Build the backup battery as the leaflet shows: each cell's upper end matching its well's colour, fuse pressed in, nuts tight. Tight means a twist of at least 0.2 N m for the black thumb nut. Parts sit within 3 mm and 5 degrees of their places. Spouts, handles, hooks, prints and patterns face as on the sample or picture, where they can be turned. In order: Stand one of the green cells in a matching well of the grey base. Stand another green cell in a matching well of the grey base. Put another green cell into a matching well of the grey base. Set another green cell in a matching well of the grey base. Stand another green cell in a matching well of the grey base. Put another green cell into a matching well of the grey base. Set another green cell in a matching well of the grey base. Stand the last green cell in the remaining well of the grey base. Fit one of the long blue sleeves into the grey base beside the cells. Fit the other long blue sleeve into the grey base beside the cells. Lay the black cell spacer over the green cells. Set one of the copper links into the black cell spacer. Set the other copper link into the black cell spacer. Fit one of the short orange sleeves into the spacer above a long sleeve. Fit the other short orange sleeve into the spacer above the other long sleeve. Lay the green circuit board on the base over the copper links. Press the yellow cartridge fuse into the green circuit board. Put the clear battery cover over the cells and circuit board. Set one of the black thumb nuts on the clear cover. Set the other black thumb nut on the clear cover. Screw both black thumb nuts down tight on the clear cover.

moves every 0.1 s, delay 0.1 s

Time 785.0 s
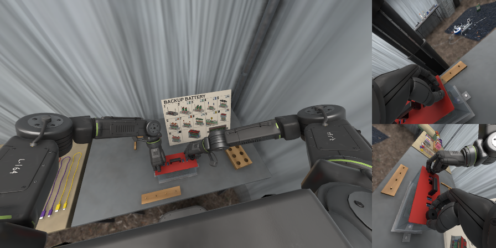C553 R510650311501600499404501527017t509523604i519553605m504553604r492536547l482535543e598570301 L469650301501600500481500598013t521471603i519447604m505445605r492465547l482465543e417566288

R502499497501563501500t504514496i500495498m500495498 L504498500500559501500t493488496i499504499m499508497e545488518
R502499497502548502500 L504498500500545501500e533491512
R501499497501528502500i499492498 L504498500500527501500e521493507
Rt505514496i498490497m500492497 L503498499t489494498m501506498
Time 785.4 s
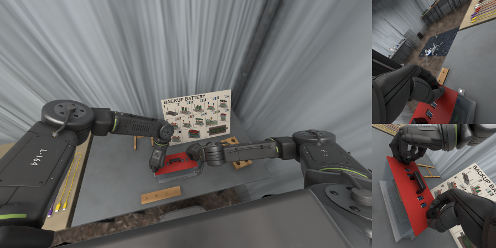C553 R510650311500600500437501577017t509526604i520556605m504555605r492536547l482535543e599585291 L468650302500600500537500593008t526466602i519446605m504446605r492464547l482465542e429561294

Rm500491497 Lt488497499i500504499m501505498
Lt488499500i500503499m501504498
Lt487501501i500502500m501503499
R500499498500499500500t502508498i499494499m500495499 L502498499501500500500t490502501i500501500l500500501
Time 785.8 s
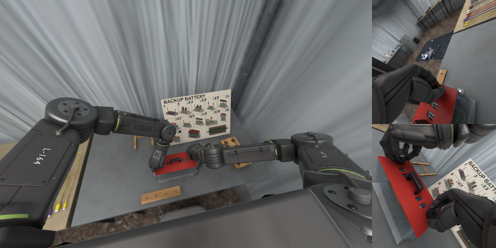C553 R511650311500600500441500581017t510525604i520556605m504554605r492536547l482535543e599588290 L468650302500600500543500590008t526467602i520446605m504446605r492464547l482465542e431560295

R500499498501497499500t500501500i500499500m500499500 L502498498501498500500t490506502i500499500m501500500r500501503l500501501
R499499499501486499500t500499500i500501500m500501500 L501499497501487500500t491510502i500496500m501496500l500501504
R499500499500465499500t500499500i500501500m500502500 L500499497501466500500t490510501i500496500m501495500r500501505l500502504e481504494
R499500498499446500500t500498500i500502500m500502500 L499499498500447500500t490508500i500496500m501495500
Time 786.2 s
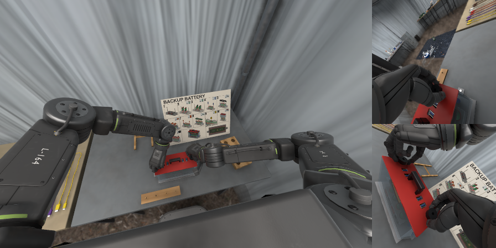C553 R510650311501600500434500575020t510524604i520557606m504556605r492536547l482535543e598587291 L468650302500600501535500594022t520477605i520442605m505443605r492465550l482466545e430560295

R499499498499435501500t500497500i500502500m500502500e496446534 L499499499500435499500t492505499i500498500r500500502e458505482
R499499498500437502500t500497500i500503500m500502500 L498500499500436499500t497502500m500499500r500500502l500500501
R499498501500447502500i500503500m500502499 L498500499500445499500t501500500l501500501
R501498504501457501500i500503500e464447539 L498499499500455499500r500500502l501500501e469501483
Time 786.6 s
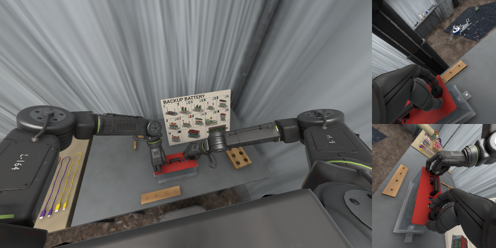C553 R509650309501600499401501514026t510521604i520560606m504559605r492536547l482535543e598572300 L468650302499600501467499595031t511483604i520439605m505439605r492466553l481467547e418562291

R502498506501463500500i501500500e473473523 L499499499500461499500l500500501
R502499504502459499500m500499500e485503508 L500499498500457499500l500500501
R500499499500448500500t501499500i500499500m500499501r500499501l500500501e484520504 L500499498500447499500t500499500r500501501l500500501
R499498497499438500500i500497499 L500499499500439500500l500500501
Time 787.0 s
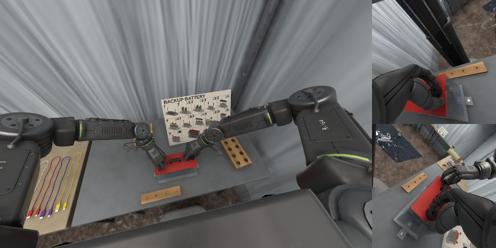C553 R510650312502600502405502468029t510520604i520564606m504560604r492536547l482535543e590561309 L469650302500600501426499567030t513482604i520440605m505439605r492466555l482467549e408561285

R500498495498434501500i501494499 L499499499500435500500e466496472
R501498493498438501500i503493499r500500501l500500501 L500499498501440499500e475493479
R501498495499450501500i502496500r500500501 L502499498501452498500e488488491
R500499498499462500500t501499500i501500500m501501500r500498502l501499503 L502499498501464498500e497487499
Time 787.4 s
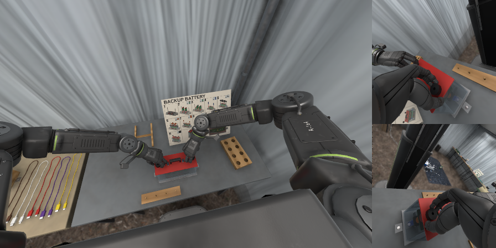C553 R510650311500600501449501414027t511519604i520559605m504559605r492535548l481535544e581567312 L468650302498600501400498503029t513482604i520440605m505439605r492466555l482467549e398559277

R500500499499470499500r500499505l500500503e473499508 L503499498499472498500
R500500500500474499500i500502500l501499504 L503499497499474498500
R500500499500474499500t501500500r500500503l501499502e477496506 L502499498500474499500
R500499498501465499500r500500502l501499502e465491509 L501499498501464500500
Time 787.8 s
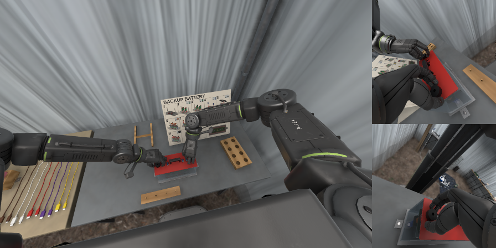C553 R510650311500600500483500402029t512519604i520560605m505560605r492534553l482534548e571567314 L469650301500600499405500469029t513482604i520440605m505439605r492466555l482467549e394558273

R500499497501451500500r500500502l500500501e451482511 L499500499501451501500
R501499499500455500500l500500501e454482509 L497499502502453500500
R501499500500471499500 L496499503502468500500e498534471
Rr500500501
